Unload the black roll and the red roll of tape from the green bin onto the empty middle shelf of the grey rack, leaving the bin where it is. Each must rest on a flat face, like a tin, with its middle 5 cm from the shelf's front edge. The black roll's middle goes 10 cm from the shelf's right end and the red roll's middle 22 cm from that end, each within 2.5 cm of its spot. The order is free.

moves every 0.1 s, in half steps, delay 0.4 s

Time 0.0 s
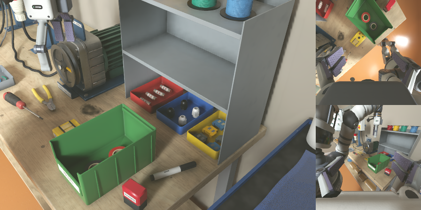C538 R431579297496507600600495504120e386601198 L442582404500600500495500400120e401557361

hold
L501502501
L501508504501496504500
L507518510502490510500e506500514
L511530517502482516500e507498527
L516540521504476518500e509498537
L521548524509472523500e513502541
L529552525513470521500e516504547
L536550527519470515500e513504552
L543550525523470508500e512506554
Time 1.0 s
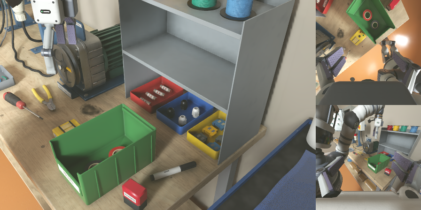C538 R431579297496507600600495504120e386601198 L444586406492600501504501400120e403557365

L551544519525472500500e510506555
L560534514524472490500e508508555
L565524511522470480500e506510557
L568516508517470472500e503510554
L567504504514472466500e498508548
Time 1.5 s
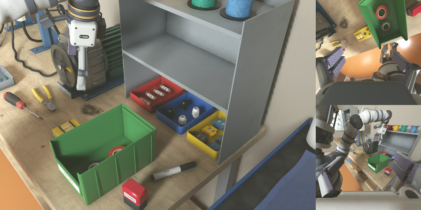C538 R431580297496507600600495504120e386601198 L452599413476596511529518406120e407558378

L561494501510474465500e496508544
L554488500505476466500e496508538
L544486501501478470500e495506531
L533488501498484476500e495504523
L520492500498490484500e494502514
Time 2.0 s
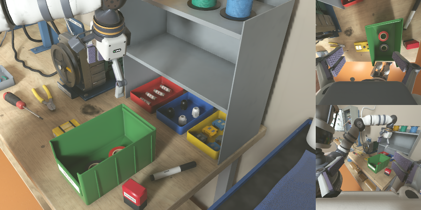C538 R431579297496507600600495504120e386601198 L469604415491597523556524421120e409562391

hold
hold
hold
L491508494501502499460e483498523
L484518487503502497500e475512565
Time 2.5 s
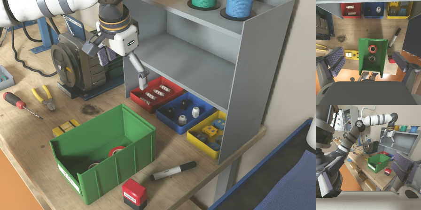C538 R431580297496507600600495504120e386601198 L477601415507597523571512431120e408563396

L473528476507502490500e468536609
L463534466511504480500e463554623
L452542455514506472500e461558608
L443550447515506470500e467554582
L439560443515506473500e476546558
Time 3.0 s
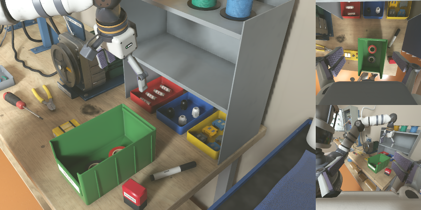C538 R431579297496507600600495504120e386601198 L475603413508596525571512430120e404565408

L436564443515506473500e490540541
L440572447514506477500e509542528
L446580452511504480500e520534514
L459588462508504489500e527522501
L469586472506502494500e527512496
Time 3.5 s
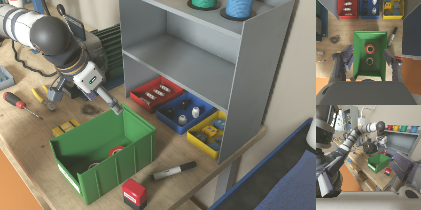C538 R431579297496507600600495504120e386601198 L462615400534586537570504428080e396578428

L479576482
L487556490500500503500
L496528496
L497512500
hold
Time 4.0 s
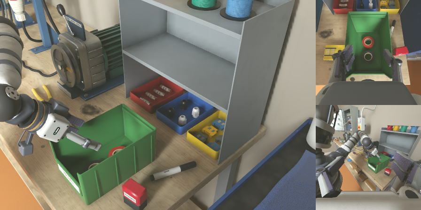C538 R431579297496507600600495504120e386601198 L451635390548576544567500426080e402583428

hold
L500502500
L501510501
L504522504
L510540510499500501500
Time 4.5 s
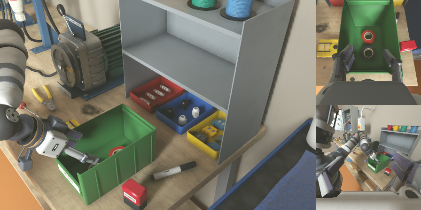C538 R431579297496507600600495504120e386601198 L450641390547577543567500426080e403584428

L513554513
L513560513499500501500
L510556510
L507548507
L504538504
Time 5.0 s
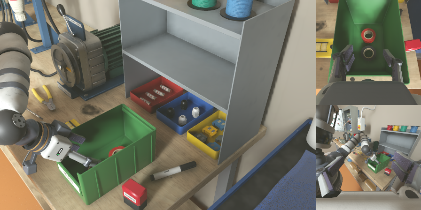C538 R431579297496507600600495504120e386601198 L452648391547577543568500426080e405587429

L503530503
L503522503
L501512501
hold
hold
